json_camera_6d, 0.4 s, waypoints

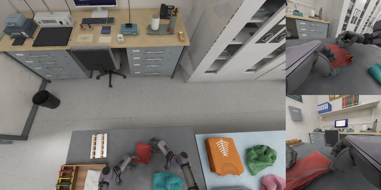R 64 386 846, -74 17 66, -19 -98 3, 28, tips 16 26 124, 22 69 125, 5 69 125, -11 40 66, -27 38 60. L -44 489 802, 74 38 56, -20 91 -35, 29, tips 15 -25 124, 22 -69 125, 5 -69 125, -11 -40 66, -27 -38 60. Base. Camera 1753, 0 -41 -91
{"right": {"position": [0.064, 0.386, 0.846], "rotation": [-0.649, 0.105, -0.754, -0.194, -0.980, 0.030], "gripper": 0.028, "thumb": [0.016, 0.026, 0.124], "index": [0.022, 0.069, 0.125], "middle": [0.005, 0.069, 0.125], "ring": [-0.011, 0.040, 0.066], "little": [-0.027, 0.038, 0.060]}, "left": {"position": [-0.044, 0.489, 0.802], "rotation": [0.645, -0.143, -0.751, -0.204, 0.914, -0.350], "gripper": 0.029, "thumb": [0.015, -0.025, 0.124], "index": [0.022, -0.069, 0.125], "middle": [0.005, -0.069, 0.125], "ring": [-0.011, -0.040, 0.066], "little": [-0.027, -0.038, 0.060]}, "base": [0.000, 0.000, 0.000]}

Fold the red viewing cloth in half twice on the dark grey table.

{"right": {"position": [0.063, 0.386, 0.847], "rotation": [-0.649, 0.108, -0.753, -0.195, -0.980, 0.028], "gripper": 0.032, "thumb": [0.013, 0.022, 0.125], "index": [0.023, 0.070, 0.125], "middle": [0.005, 0.069, 0.125], "ring": [-0.011, 0.040, 0.066], "little": [-0.027, 0.037, 0.059]}, "left": {"position": [-0.048, 0.491, 0.801], "rotation": [0.646, -0.145, -0.750, -0.204, 0.914, -0.352], "gripper": 0.028, "thumb": [0.015, -0.025, 0.124], "index": [0.022, -0.069, 0.125], "middle": [0.005, -0.068, 0.125], "ring": [-0.011, -0.040, 0.066], "little": [-0.027, -0.038, 0.060]}, "base": [0.000, 0.000, 0.000]}
